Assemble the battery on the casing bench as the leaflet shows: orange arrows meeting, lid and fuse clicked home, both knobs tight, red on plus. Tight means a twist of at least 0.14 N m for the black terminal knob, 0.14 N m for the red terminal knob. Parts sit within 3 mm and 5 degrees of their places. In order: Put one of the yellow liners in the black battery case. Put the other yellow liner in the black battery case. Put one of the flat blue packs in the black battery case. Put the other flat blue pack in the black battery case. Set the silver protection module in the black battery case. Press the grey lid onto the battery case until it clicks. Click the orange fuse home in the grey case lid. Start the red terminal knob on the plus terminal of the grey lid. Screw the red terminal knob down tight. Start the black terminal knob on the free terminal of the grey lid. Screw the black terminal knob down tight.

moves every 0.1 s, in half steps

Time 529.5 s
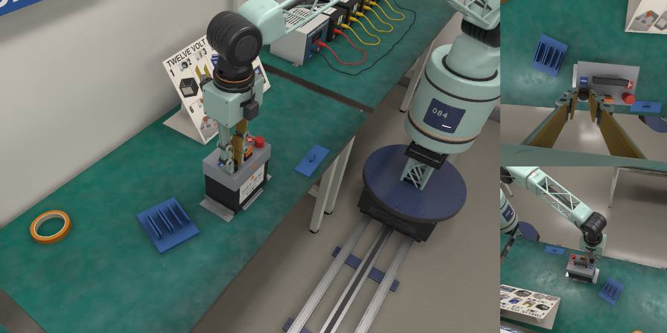C546 R494684431500600500569500573027e591576495

R500504500500584500500
R500504500500584500500
R500504500500586500500
R500504500500586500500
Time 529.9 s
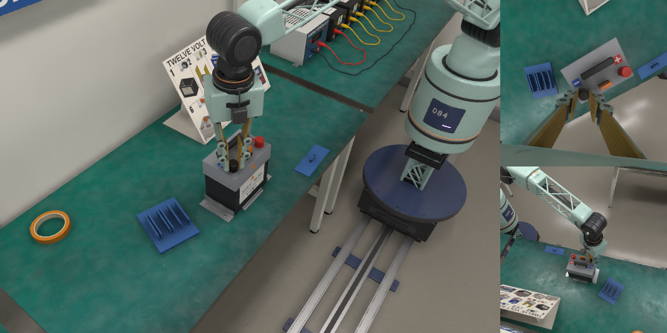C546 R494684431500600500598500520027e591576494

R500504500498584500500
R500504500500584500500
R500504500500584500500
R500504500500584500500
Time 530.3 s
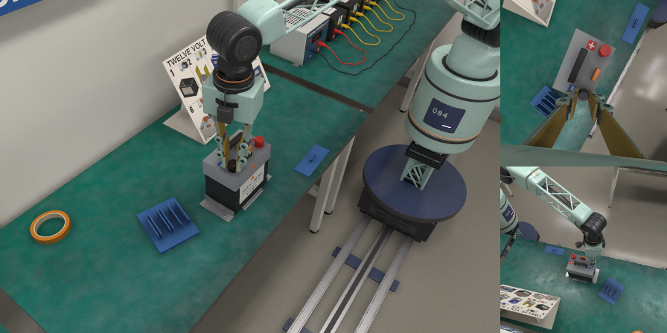C546 R494684431500600500591500459027e591576495

R500504500500572500500
R500504500500540500500
R500504500500514500500
hold
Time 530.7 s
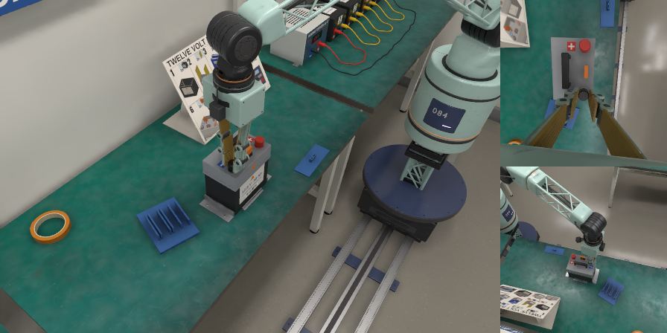C546 R494684431500600500573500432027e591576495

hold
R500500500
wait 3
R500502500500466500510
R500502500500434500508
